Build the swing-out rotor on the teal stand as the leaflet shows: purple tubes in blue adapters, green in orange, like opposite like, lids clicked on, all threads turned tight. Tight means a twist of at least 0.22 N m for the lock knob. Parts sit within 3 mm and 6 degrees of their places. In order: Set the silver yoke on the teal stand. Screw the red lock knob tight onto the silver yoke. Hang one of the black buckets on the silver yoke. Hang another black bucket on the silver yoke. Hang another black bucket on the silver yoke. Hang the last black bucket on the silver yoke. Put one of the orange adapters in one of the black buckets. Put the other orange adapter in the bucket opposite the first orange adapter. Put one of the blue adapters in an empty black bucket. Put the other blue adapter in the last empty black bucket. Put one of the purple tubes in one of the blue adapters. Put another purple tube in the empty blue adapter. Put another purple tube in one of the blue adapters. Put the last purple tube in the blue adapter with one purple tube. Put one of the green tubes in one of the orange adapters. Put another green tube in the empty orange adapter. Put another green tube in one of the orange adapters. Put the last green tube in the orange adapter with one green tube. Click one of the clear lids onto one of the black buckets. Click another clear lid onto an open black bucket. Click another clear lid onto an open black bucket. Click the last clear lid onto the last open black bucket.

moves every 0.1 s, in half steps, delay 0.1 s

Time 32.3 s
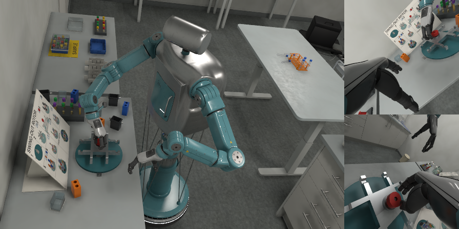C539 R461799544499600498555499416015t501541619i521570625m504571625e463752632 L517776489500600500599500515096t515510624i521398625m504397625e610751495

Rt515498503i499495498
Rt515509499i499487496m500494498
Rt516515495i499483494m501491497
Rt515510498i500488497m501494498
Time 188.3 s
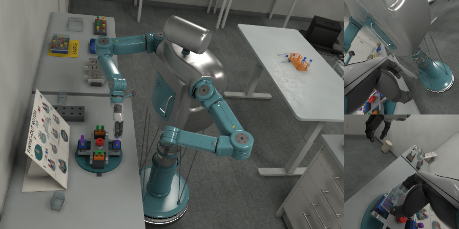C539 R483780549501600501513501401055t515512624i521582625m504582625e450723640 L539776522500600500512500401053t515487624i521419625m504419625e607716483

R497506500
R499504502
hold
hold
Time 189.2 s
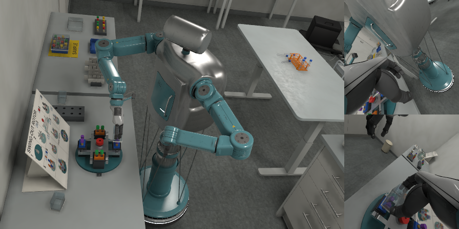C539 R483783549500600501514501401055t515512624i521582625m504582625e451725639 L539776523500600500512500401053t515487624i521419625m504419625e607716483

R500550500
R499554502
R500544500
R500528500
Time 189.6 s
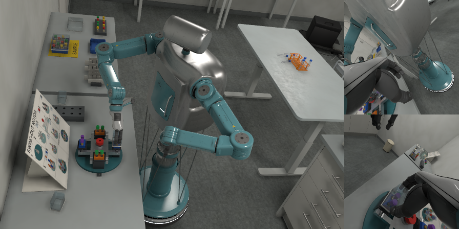C539 R483793549499600501516501401055t515512624i521582625m504582625e452731639 L539776523500600500512500401053t515487624i521419625m504419625e607716483

R500514500
hold
hold
hold
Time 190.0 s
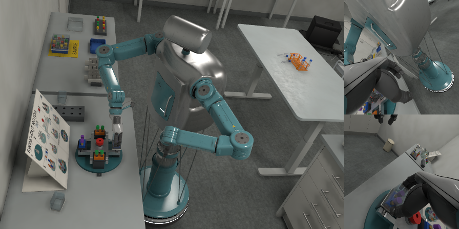C539 R483797549499600501516501401055t515512624i521582625m504582625e452733639 L539776523500600500512500401053t515487624i521419625m504419625e607716483

R500508500
R500516500
R502520501
R500526500
R499526502
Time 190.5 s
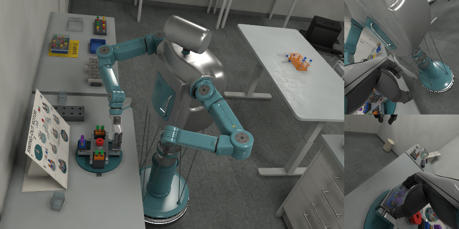C539 R483797549499600500516500401055t515512624i521581625m504582625e453734639 L540776523500600500512500401053t515487624i521419625m504419625e607716483

hold
hold
hold
R500512503t501516498i500491499m500495499
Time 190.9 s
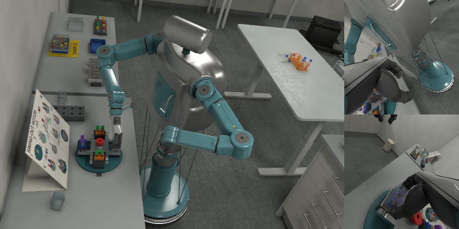C539 R483798549499600500516500401055t515511624i521581625m504581624e453734638 L540776523500600500512500401053t515487624i521419625m504419625e607716483

R500502503t501500500i500499500m500499500
R499500502501500498500t500499500i500501500m500501500
Rt500498500i500501500m500501500
Rt500499500i500502500m500502500
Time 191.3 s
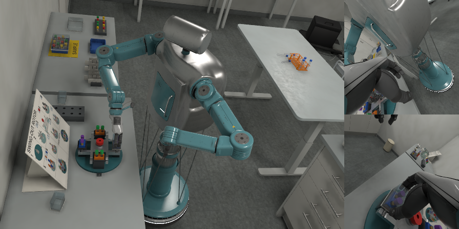C539 R483797549500600501516501401059t515508624i521582625m504582624e453734638 L539776522500600500512500401053t515487624i521419625m504419625e607716483

R499498502t500498500i500502500m500502500e498490499
R499474502t500496500i500505500m500506500
R495444504500504500500t500502501i500500501m501501501
R475418516500516500500t500508500i500495500m501498500
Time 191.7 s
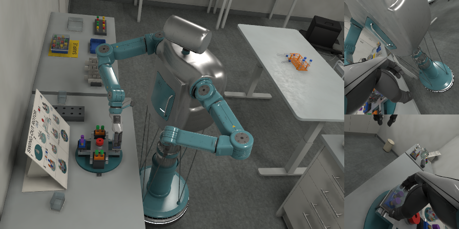C539 R483794549500600501515501401065t515506624i521586625m504586625e452732639 L539776522500600500512500401053t515487624i521419625m504419625e607716483

R449410534500528500500t501518499i500488500m500493500
R421430553500542500500t500503500i500498500m500497500
R401458565500554500500e484472579
R392480571500560500500e490482581
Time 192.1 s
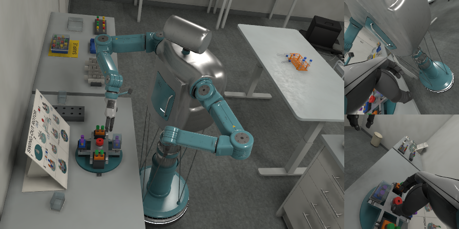C539 R470778558500600501491501400049t515517624i521579625m504582625e448723648 L539776523500600500512500401053t515487624i521419625m504419625e607716483

R388490573500560500500
R390498574500560500500
R392502578502558501500
R396508582502556501500
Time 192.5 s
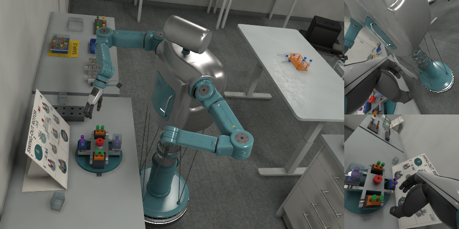C539 R447776573500600500450500414055t515512625i521582626m504582625e447721665 L539776523500600500512500401053t515487624i521419625m504419625e607716483

R400514587502554501500e509498563
R406522592502550501500e512498560
R409528594500546500500e516506561
R417534598500542500500e519508557
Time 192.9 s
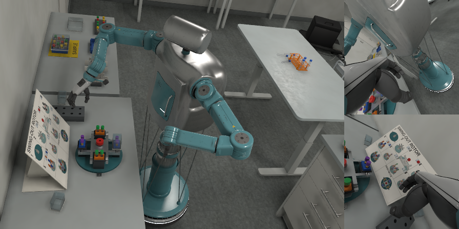C539 R426779592500600501421501439055t515512625i521582626m504582625e449722678 L539776523500600500512500401053t515487624i521419625m504419625e607716483

R422538601502538501500
R428544603502534501500
R430548603502532501500
R435552604500530500500
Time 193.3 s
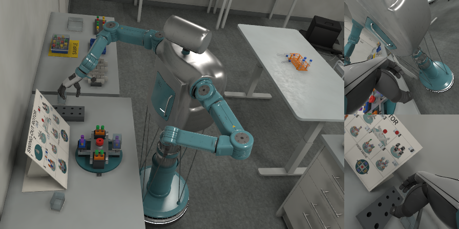C539 R410788613501600501407501462055t515512625i521582626m504582625e454724690 L539776523500600500512500401053t515487624i521419625m504419625e607716483

R436552605500530500500e519506535
R438552603500530503500e516506528
R440548598500528503500e511510516
R454544579500520500500
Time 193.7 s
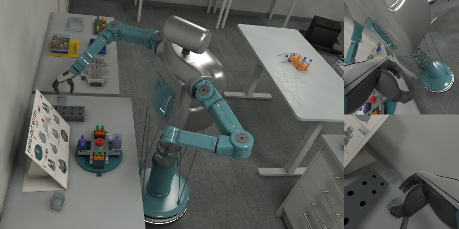C539 R397799635500600500401500483055t515512625i521582626m504582625e458726697 L539776523500600500512500401053t515487624i521419625m504419625e607716483

R470536552500514500500
R485524526
R495512506
R498504499
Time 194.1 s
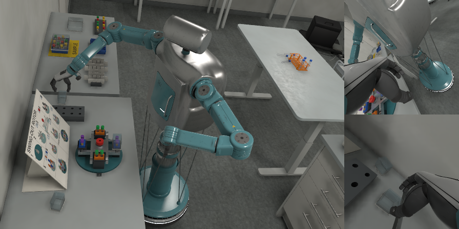C539 R391805645501600500400501492055t515512625i521582626m504582625e459728699 L539776523500600500512500401053t515487624i521419625m504419625e607716483

hold
hold
hold
R501522498
R501542498t500501500i500498500m500497500
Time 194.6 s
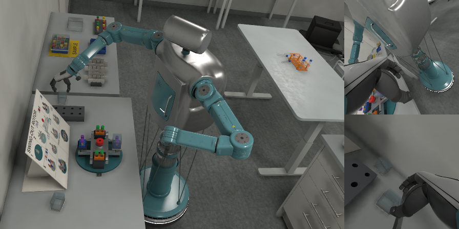C539 R391806645500600500400500492055t515512625i521582626m504582625e459728698 L539776523500600500512500401053t515487624i521419625m504419625e607716483

R501552498500498500500t500507500i500492500m500492500
R501548498499498502500t500511500i500488500m500488500
R501530498499498502500t500511500i500488500m500488500
Rt500501500i500499500m500501500
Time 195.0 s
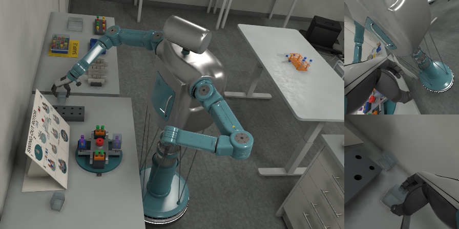C539 R391816644500600500400500491042t515518625i521574626m504574625e459733695 L539776523500600500512500401053t515487624i521419625m504419625e607716483

Rt501512497i500494498m500499499
R503506500t502524494i500488497m500496498
Rt503528492i500483495m500492497
Rm500492498
